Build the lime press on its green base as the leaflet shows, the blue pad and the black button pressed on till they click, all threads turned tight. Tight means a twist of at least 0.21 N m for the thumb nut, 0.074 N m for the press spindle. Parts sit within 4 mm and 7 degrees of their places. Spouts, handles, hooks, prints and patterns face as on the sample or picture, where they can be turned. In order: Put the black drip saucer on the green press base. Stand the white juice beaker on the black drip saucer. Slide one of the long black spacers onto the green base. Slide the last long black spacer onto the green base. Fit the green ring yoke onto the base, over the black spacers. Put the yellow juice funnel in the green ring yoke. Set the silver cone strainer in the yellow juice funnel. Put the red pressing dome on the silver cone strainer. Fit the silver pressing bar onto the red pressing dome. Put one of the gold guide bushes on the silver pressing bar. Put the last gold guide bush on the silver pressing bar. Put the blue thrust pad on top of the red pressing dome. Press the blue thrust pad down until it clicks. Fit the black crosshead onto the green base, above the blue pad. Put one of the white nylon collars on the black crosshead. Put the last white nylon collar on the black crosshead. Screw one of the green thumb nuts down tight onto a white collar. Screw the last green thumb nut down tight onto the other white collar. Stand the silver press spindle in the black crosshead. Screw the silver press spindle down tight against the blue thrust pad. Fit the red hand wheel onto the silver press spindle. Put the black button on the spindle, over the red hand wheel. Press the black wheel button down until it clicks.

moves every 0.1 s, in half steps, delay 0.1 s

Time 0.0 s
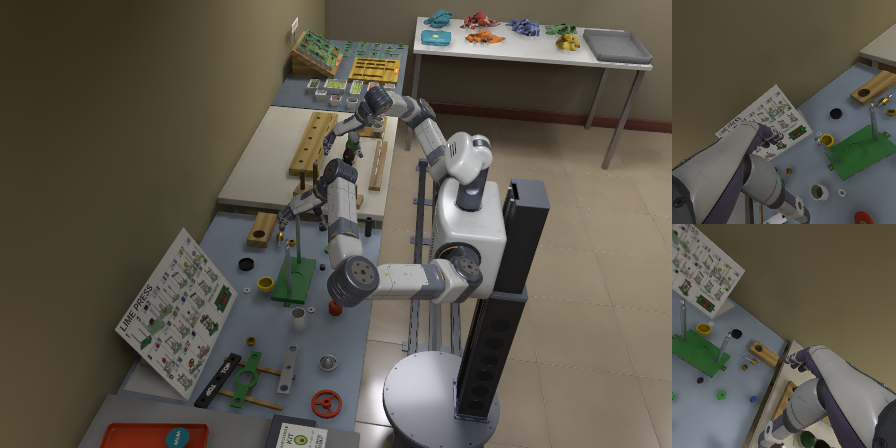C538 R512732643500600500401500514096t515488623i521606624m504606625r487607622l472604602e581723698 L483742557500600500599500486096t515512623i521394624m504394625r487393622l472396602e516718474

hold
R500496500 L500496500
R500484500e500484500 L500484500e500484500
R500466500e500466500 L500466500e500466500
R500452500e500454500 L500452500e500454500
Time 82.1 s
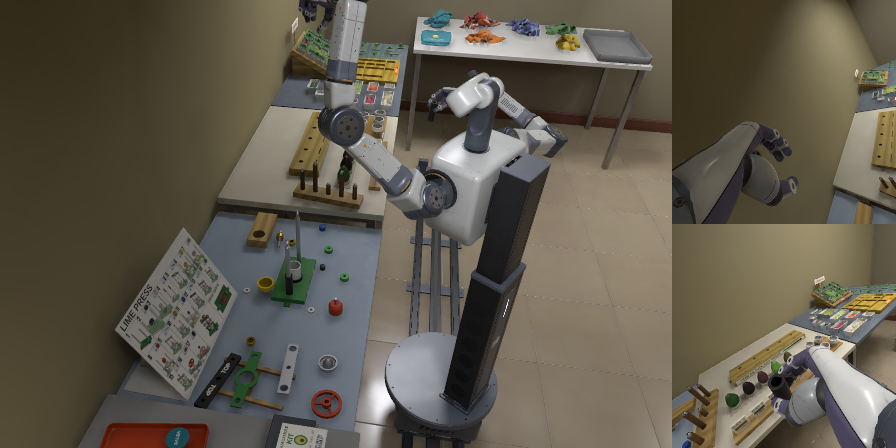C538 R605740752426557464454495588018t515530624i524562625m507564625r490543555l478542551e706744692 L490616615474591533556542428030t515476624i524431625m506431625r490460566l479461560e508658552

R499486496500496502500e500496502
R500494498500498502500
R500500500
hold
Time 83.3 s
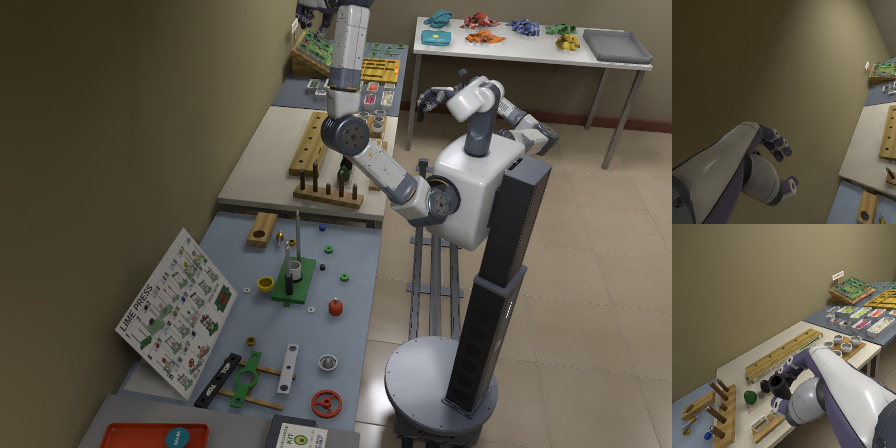C538 R593738745429556457446495584018t516530624i524562625m507564625r490543555l478542551e697743693 L488615601472591531560542432030t515476624i524431625m506431625r490460566l479461560e510658539

B481536563
B481541569
B481546575
B483549579
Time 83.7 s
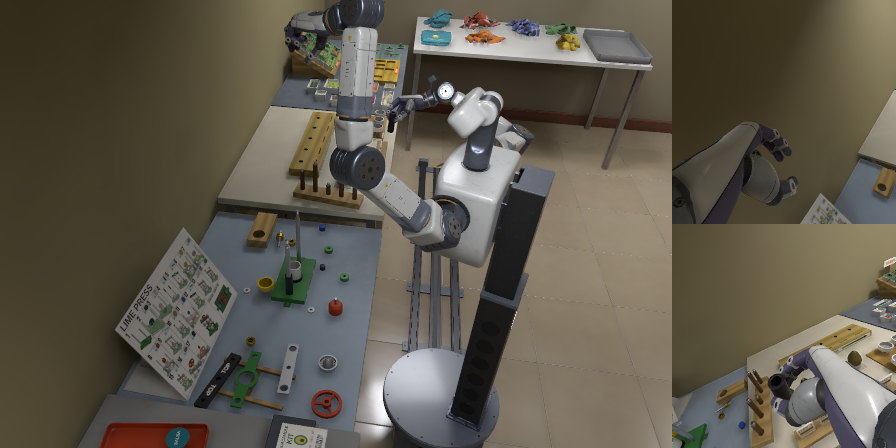C538 R561738721438556445432495573018t516530624i524562625m507564625r490543555l478542551e673742689 L484615560467591526572542444030t515476624i524431625m506431625r490460566l479461560e517658503

B486551580
B489553581
B492552580
B495550577
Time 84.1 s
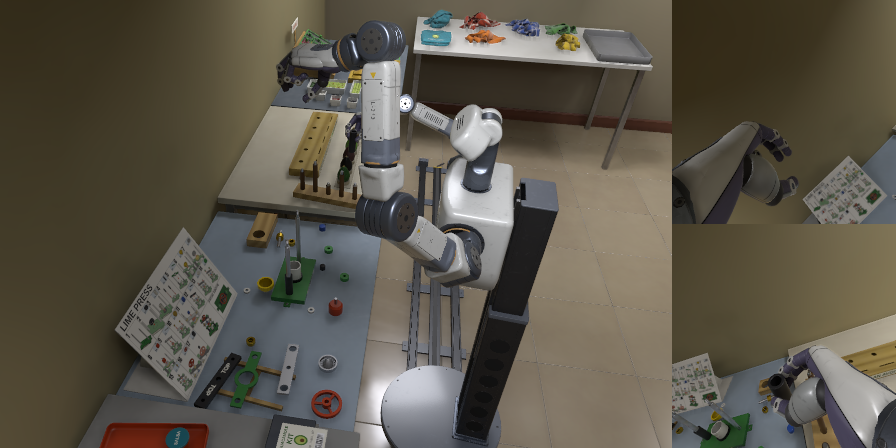C538 R517738676455556431415495552018t516530624i524562625m507564625r490543555l478542551e639742677 L486616500461591516584542465030t515476624i524431625m506431625r490460566l479461560e530658460

B498547573
B501543566
B503537559
B504532551
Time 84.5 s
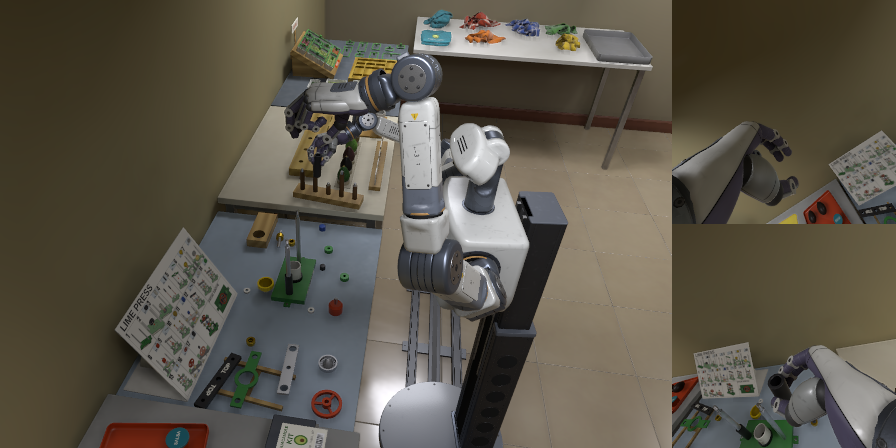C538 R488737634470556423406495533018t516530624i524562625m507564625r490543555l478542551e606742660 L494616455458591508589542484030t515476624i524431625m506431625r490460566l479461560e547658424

B504525541
B503518531
B502511520
hold
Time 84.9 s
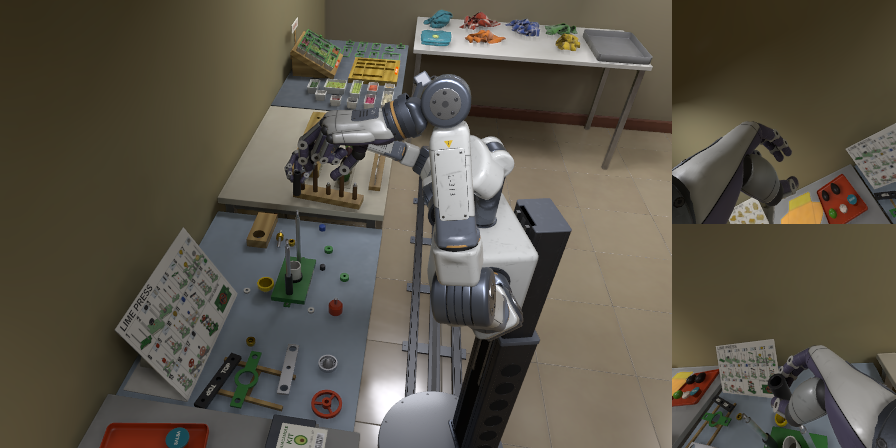C538 R474737609479556420403495522018t516530624i524562625m507564625r490543555l478542551e587742647 L500616433458591503590542494030t515476624i524431625m506431625r490460566l479461560e558658406

hold
hold
hold
hold
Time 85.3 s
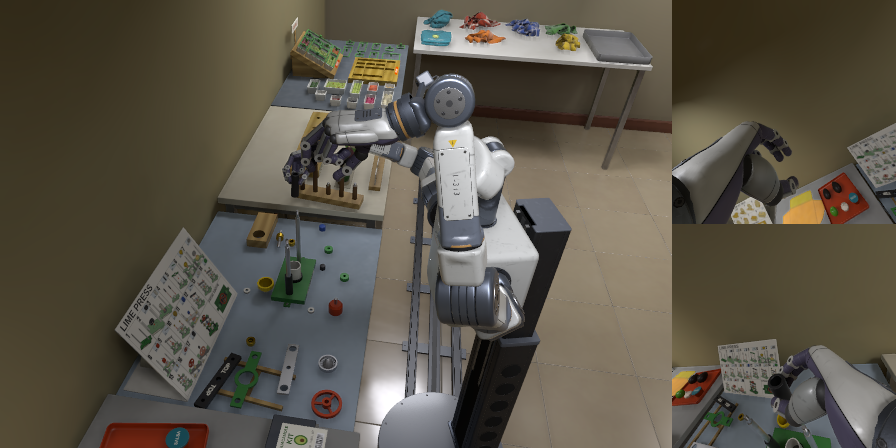C538 R474738609479556420403495522018t516530624i524562625m507564625r490543555l478542551e585743646 L501615434458591503590542494030t515476624i524431625m506431625r490460566l479461560e560658404

Rm499487494
hold
hold
hold
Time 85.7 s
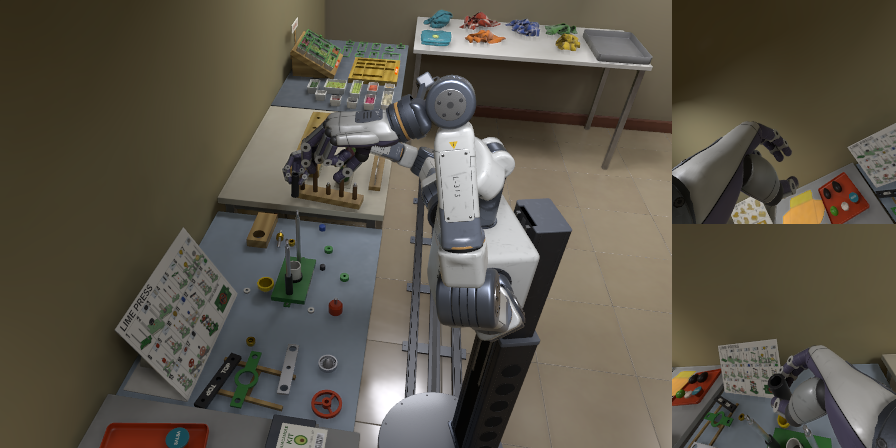C538 R474738609479556420403495522018t516530624i524562625m507564625r490543555l478542551e585743646 L501616432458591503590542494030t515476624i524431625m506431625r490460566l479461560e560658404

R502520502502500496500
R503538504505502495500
R503550504507502495500
R503552504505502495500
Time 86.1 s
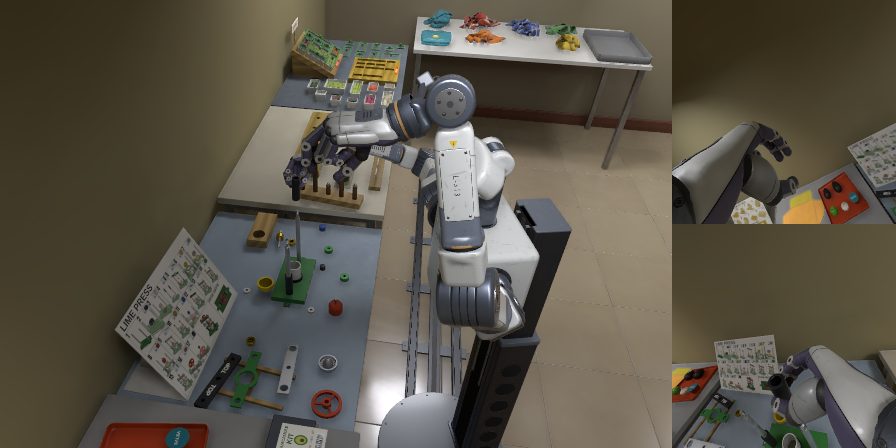C538 R474742609480558421403497522018t516530624i524562625m507564625r490543555l478542551e586743645 L501615433458591503590542494030t515476624i524431625m506431625r490460566l479461560e560658404

R504550502
R502542502
R500526500502500500500
hold
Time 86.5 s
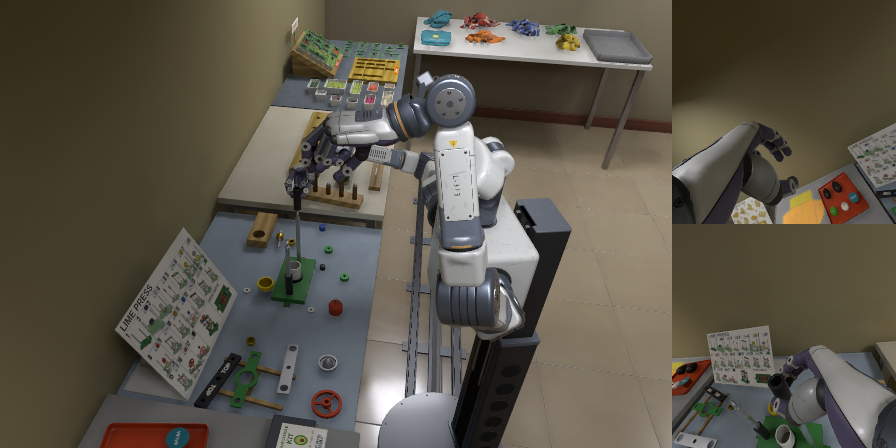C538 R475752610481560422403499523018t516530624i524562625m507564625r490543555l478542551e588746644 L501615433458591503590542494030t515476624i524431625m506431625r490460566l479461560e560658404

hold
R500500500
R500504500
R500518500e504498500
R500532500
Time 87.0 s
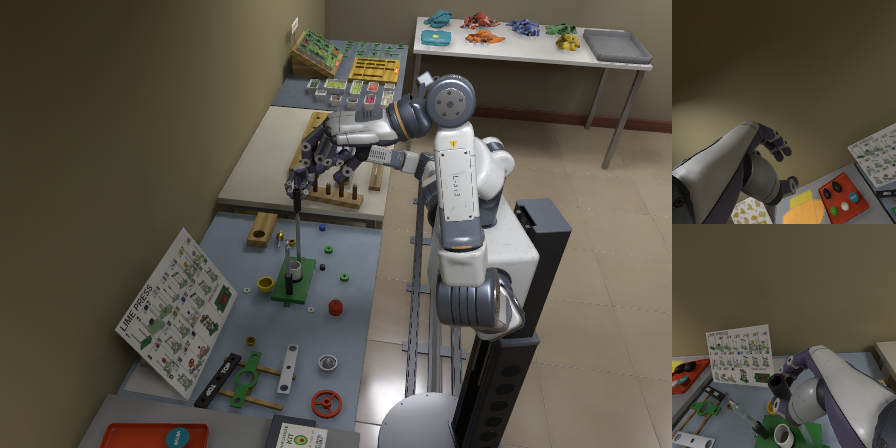C538 R475753610481560423403498523018t516530624i524562625m507564625r490543555l478542551e588746644 L501615433458591503590542494030t515476624i524431625m506431625r490460566l479461560e560658404

R500538500
R500536500
R500528500
R500520498
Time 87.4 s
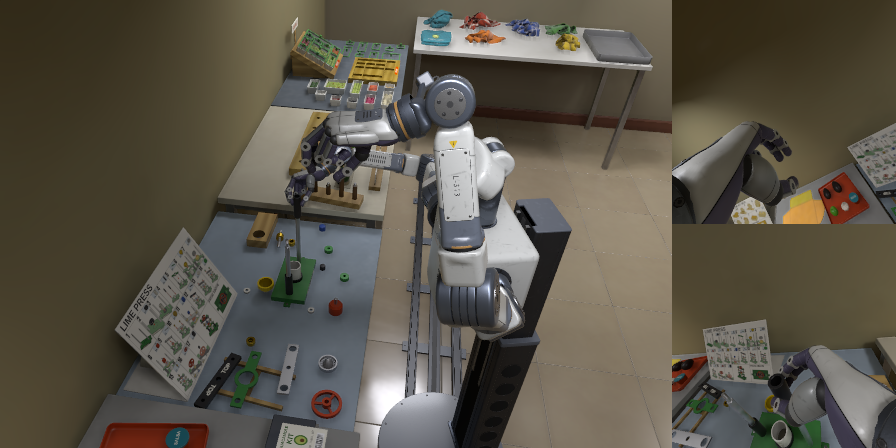C538 R475760610481560423403498523018t516530624i524562625m507564625r490543555l478542551e589748644 L501616433458591503590542494030t515476624i524431625m506431625r490460566l479461560e560658404

R500512500
hold
Rt501526490m499487495
hold
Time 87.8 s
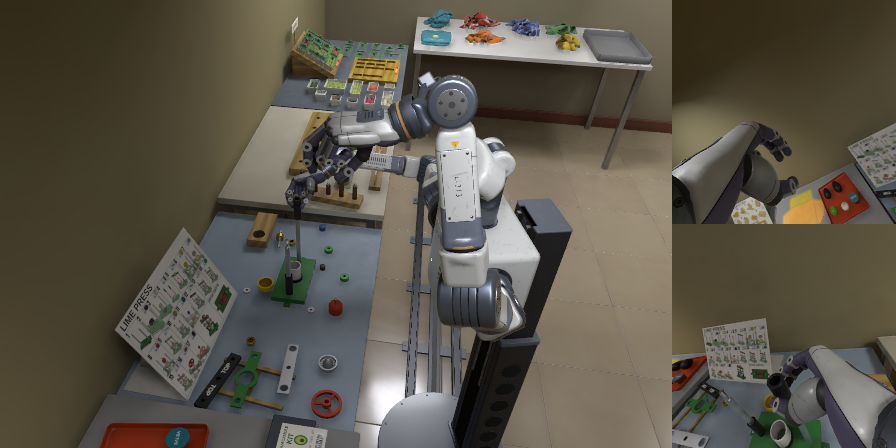C538 R475762610480560423403498523018t517530624i524562625m507564624r490543555l478542551e589748644 L501615432458591503590542494030t515476624i524431625m506431625r490460566l479461560e560658404

R500506500
R500496500
R500486500
R500486500
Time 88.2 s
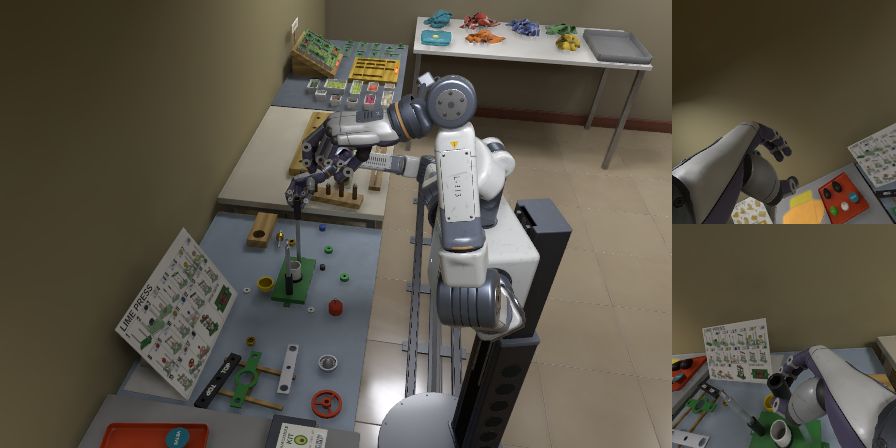C538 R475762610480560423403498523018t516530624i524562625m507564625r490543555l478542551e589748644 L501616432458591503590542494030t515476624i524431625m506431625r490460566l479461560e560658404

hold
hold
hold
R500506500
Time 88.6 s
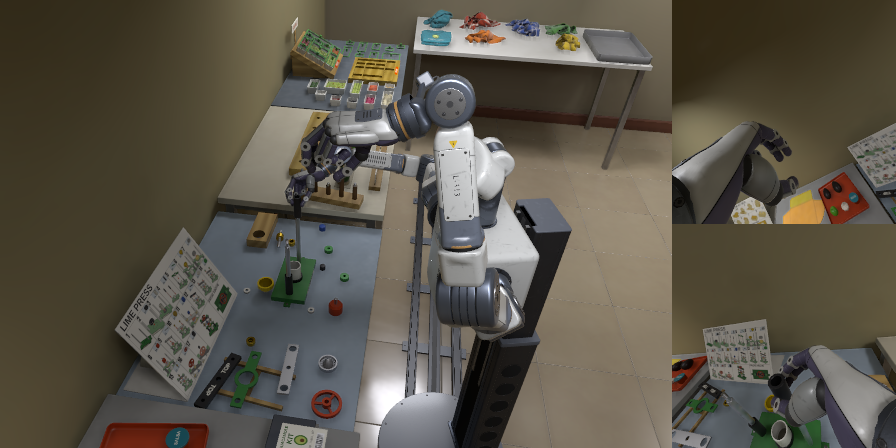C538 R475760610481560423403498523018t515530624i524562625m507564625r490543555l478542551e589748644 L501615433458591503590542494030t515476624i524431625m506431625r490460566l479461560e560658404

R500512500
R500516500
R500514500
R500510500500498498500
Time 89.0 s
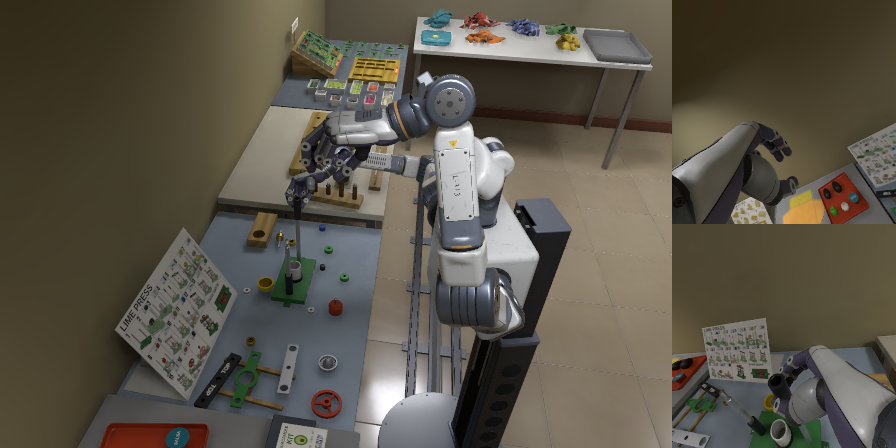C538 R475762610481560423403498523018t516530624i524562625m507564625r490543555l478542551e589748643 L501615433458591503590542494030t515476624i524431625m506431625r490460566l479461560e560658404

hold
R500510502500500498500
hold
hold
